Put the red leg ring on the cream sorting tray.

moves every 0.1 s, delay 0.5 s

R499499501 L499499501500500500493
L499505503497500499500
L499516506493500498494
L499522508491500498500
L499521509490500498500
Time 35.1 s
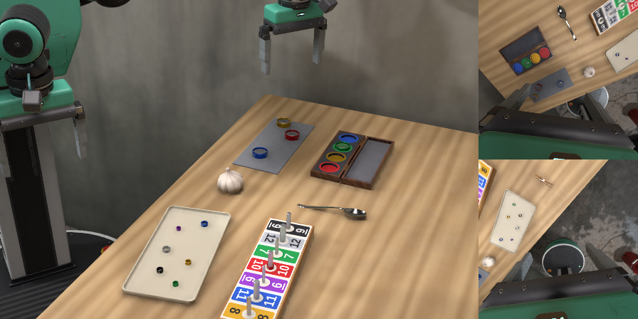C531 R421638477499600500411499455110e328594473 L525631562499600500411499454110e514566655

R498499500 L498520509489501499500
L497521508488501499493e498593521
L497525508488501498500e489601516
L498529510488501498493e479588515
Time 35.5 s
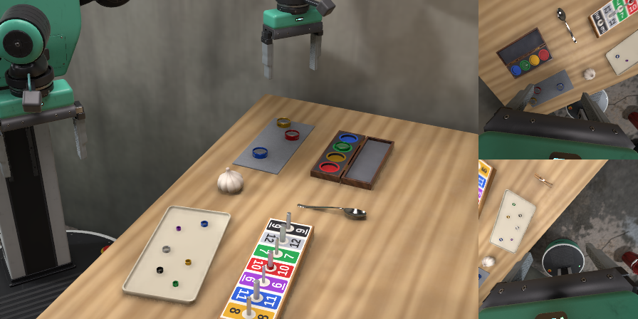C531 R421638477499600500411499455110e329594473 L525636564501600493411497455097e515572659

L498528507490504497500
L497525501494508496494
L496519489498512495500
L496513477502514495493
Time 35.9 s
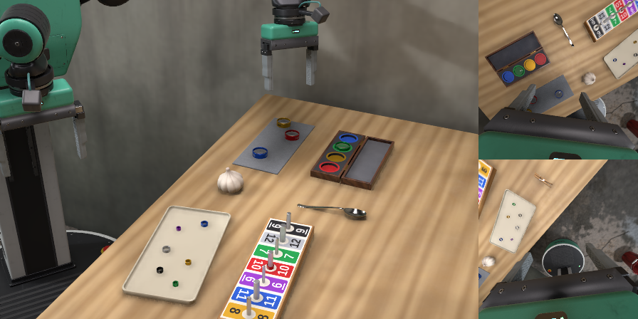C531 R421638477499600500411499455110e328594473 L525645566502597476410491457090e515604670

L496506474503512496500
L497502481502506497500e517457486
R498499501 L498500488502503498500e510483487
L498499490502503499500e507504483
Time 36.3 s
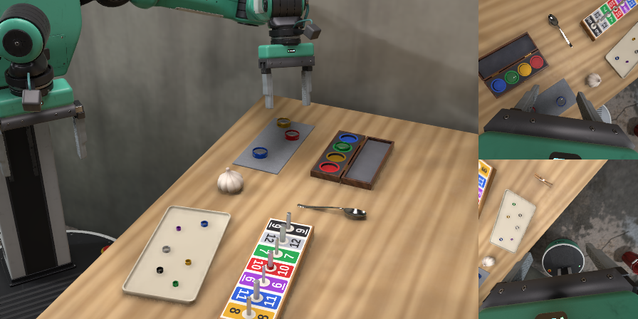C531 R420638477499600500411499455110e328594473 L524657567504593463406490466077e507633675

L498500488e503526480
L497501486501502499500e501537476
L496501485502503499493e500538472
L495501474504505499500e500545455
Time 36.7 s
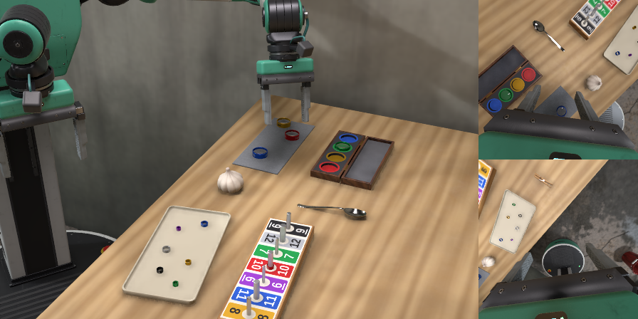C531 R421638477499600500411499455110e329594473 L523661557504594467402497480070e515616669

L493502460506508499493e500546435
R499500500 L492502450507509499500
L492501448508509498494
L491501449508509498500e498506429
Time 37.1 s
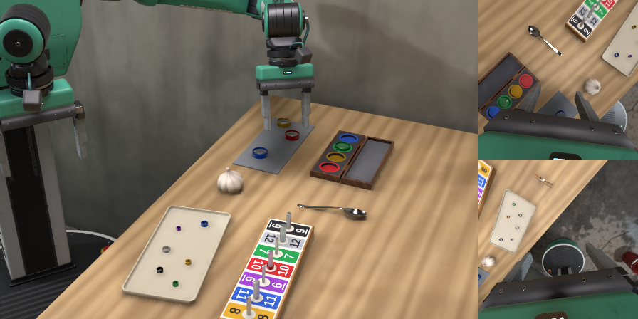C531 R421638477499600500411499455110e328594473 L522662552504595468401498484070e516624662

L491500450507508499493e499493436
L492500450507508500500e497487439
L493500450507508500493e494483440
L493501450506507499500e489485441
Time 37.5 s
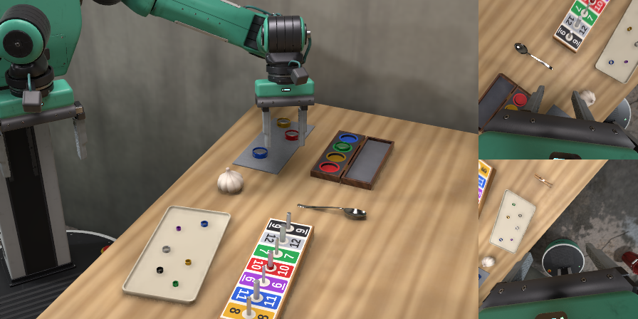C531 R421638476499600500411499455110e328594473 L520663534502597477400501496051e516641638

L492503451506507499494
L492507452505507500500
L492511453503507500500
L493515455502507500500
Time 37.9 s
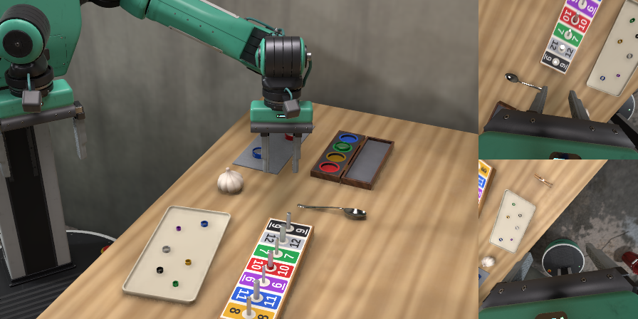C531 R420638477499600500411499455110e328594473 L516663511500599489400501509037e515640609

L493518459501506500500
L494517469500506500500
L496515480500506500500
L499509490499504500500
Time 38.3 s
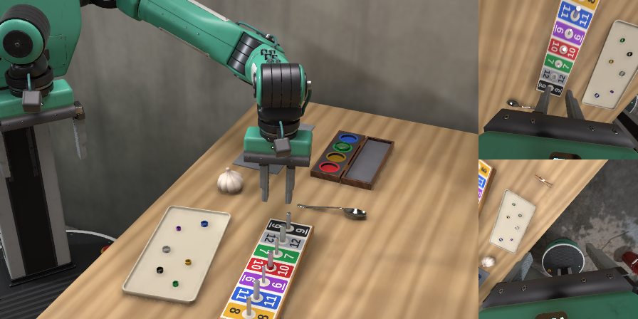C531 R421638476499600500411499455110e329594473 L513666487500600499402501522031e505633579

L499505497
hold
L499500501
hold
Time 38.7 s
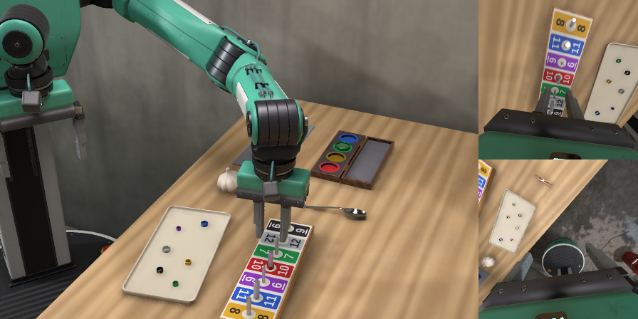C531 R420638476499600500411499455110e328594473 L511672473500600501405500530031e497630566

hold
hold
hold
L499498502
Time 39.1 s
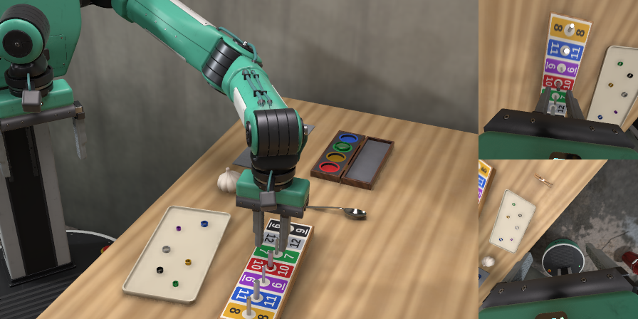C531 R420638476499600500411499455110e328594473 L510674471500600500405500532031e495630563

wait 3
L499504501
L498510501499500500500
L498515501
L499517501
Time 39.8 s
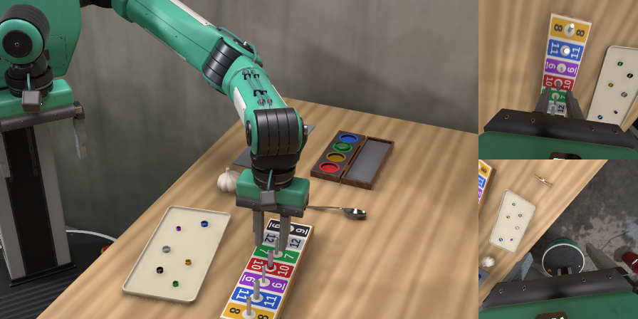C531 R420638477499600500411499455110e328594473 L510674471500600500405500532031e495630563

L499516500
L499513501500500500494
L499508501
L499504501
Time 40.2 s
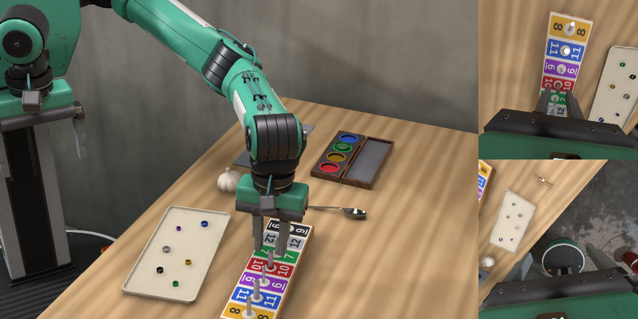C531 R420638476499600500411499455110e328594473 L510677471500600499405500532031e495631564

L499501501
hold
L499499501500500500485
hold
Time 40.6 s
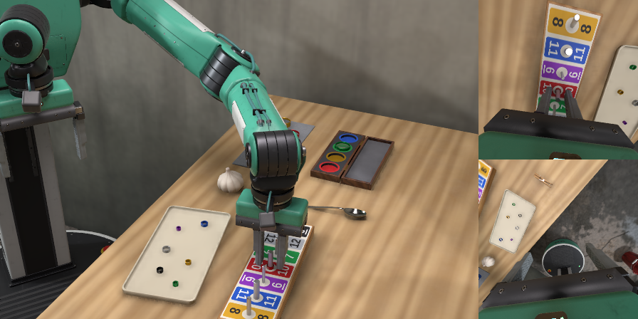C531 R420638476499600500411499455110e328594473 L510684471500600499405500532025e494634564

L499498501500500500496
L499495501
L499491501
L499485501
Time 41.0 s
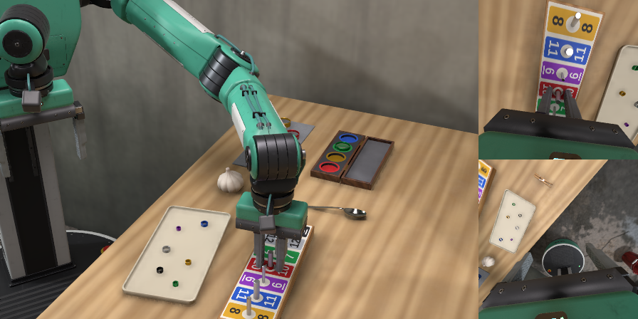C531 R420638477499600500411499455110e328594473 L510685471500600499405500532014e493635564

L499480501
L499478501
L499481501
L499486501
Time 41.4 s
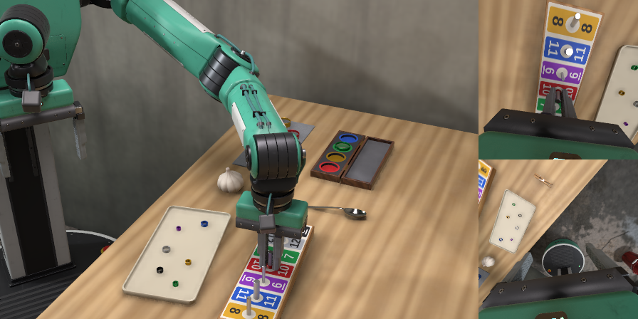C531 R420638476499600500411499455110e328594473 L510684471500600499405500532012e493634564

L499490501
L499494501
hold
hold
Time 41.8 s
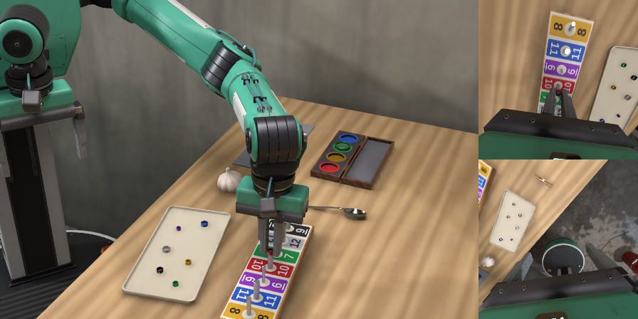C531 R420638477499600500411499455110e328594473 L510676471500600499405500532012e494632564

L489496505e502500503
L478494510
L465494517
L454497521
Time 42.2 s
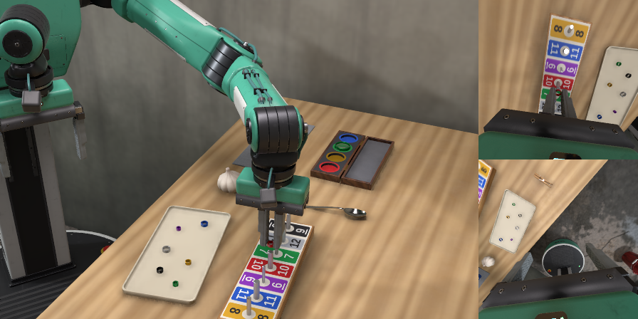C531 R420638476499600500411499455110e328594473 L510673471500600499405500532012e495630563

L450505522500500500500
L450513522
L458521519
L468526515
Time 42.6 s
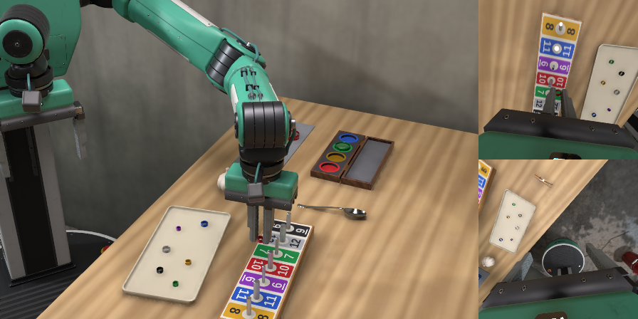C531 R420638476499600500411499455110e328594473 L504671474500600499405501532012e497631566

L480527509
L490524504
L497518502
L499512501
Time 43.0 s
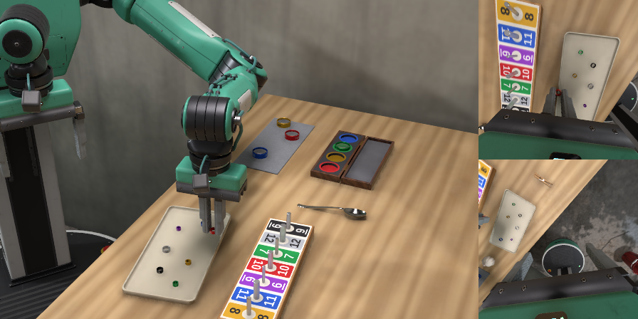C531 R420638477499600500411499455110e328594473 L483675483500600498405501532012e498641574

L499506500499500500500
L499503501
hold
hold
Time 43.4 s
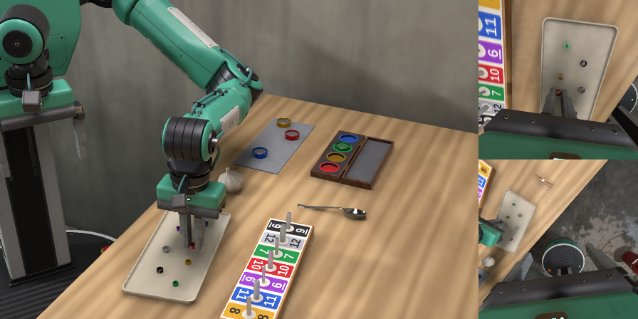C531 R420638476499600500411499455110e329594473 L476686487500600499405500532012e496649577

hold
L500499500500500500510
L500499500500500500509
hold
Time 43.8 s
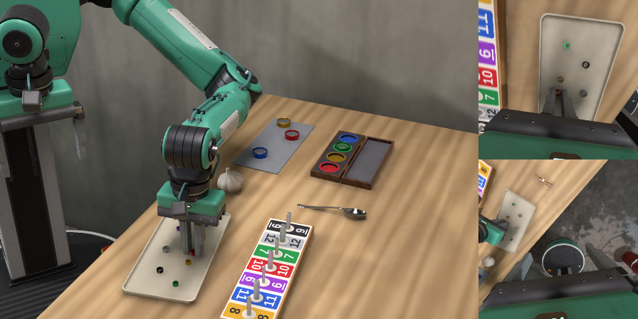C531 R420638476499600500411499455110e328594473 L476689487500600498405500532012e495650578

hold
L499494501
L499487501
L499477501500500500512
L499466500e506482492
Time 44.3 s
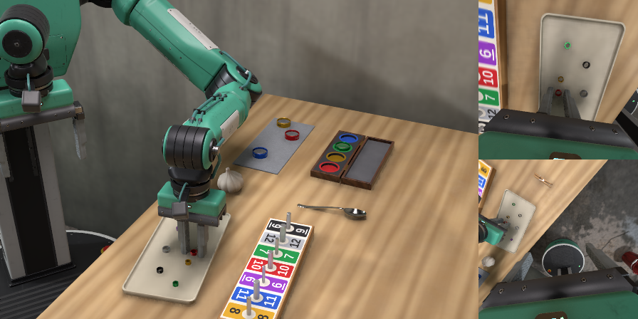C531 R420638476499600500411499455110e328594473 L476689486500600498405500532021e495650578

L499459500500500500522e511472492
L499458500e514464492
L499465501500500500510e513465494
L499475501e509473496
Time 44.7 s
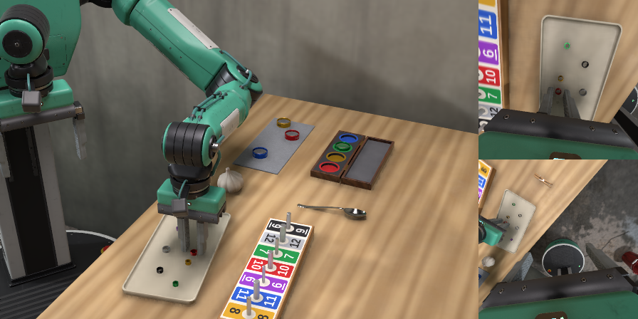C531 R420638476499600500411499455110e328594473 L476686487500600498405500532021e496649577

L499485500e505483498
Le501492497
hold
hold
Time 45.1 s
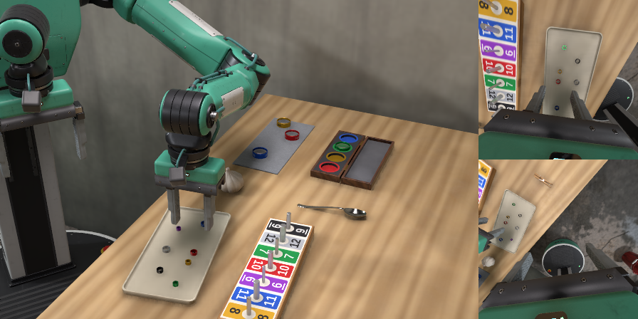C531 R420638476499600500411499455110e328594473 L476671486500600498405500532051e500638575

hold
hold
hold
L499499501
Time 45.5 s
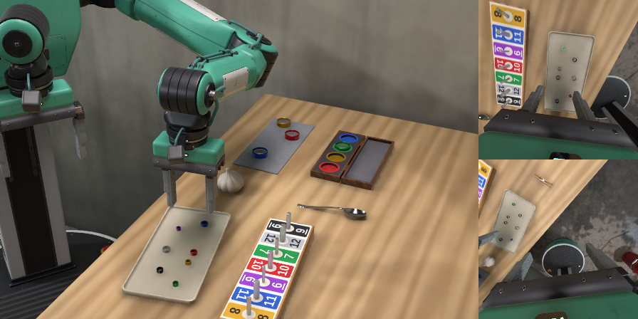C531 R420638477499600500411499455110e328594473 L476664486500600498405500532061e504630575

hold
hold
hold
hold
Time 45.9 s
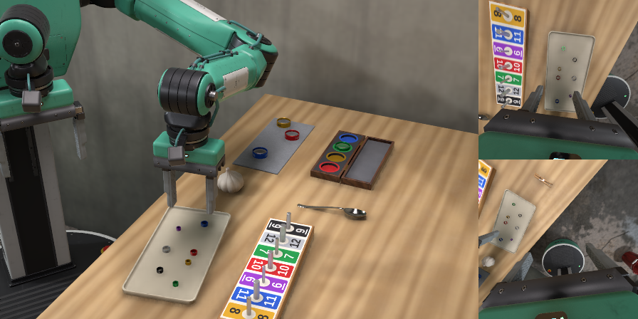C531 R420638477499600500411499455110e328594473 L476664486500600498405500532061e504630575

hold
hold
hold
hold
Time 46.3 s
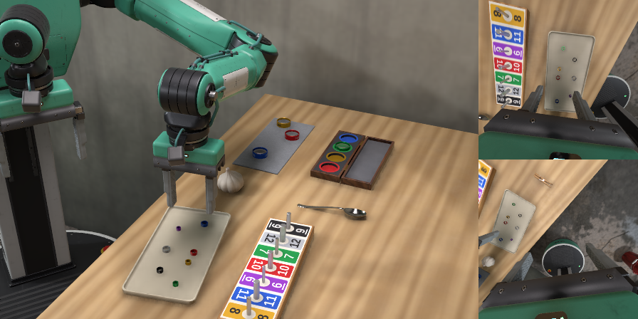C531 R420638476499600500411499455110e328594473 L476664486500600498405500532061e504630575

done
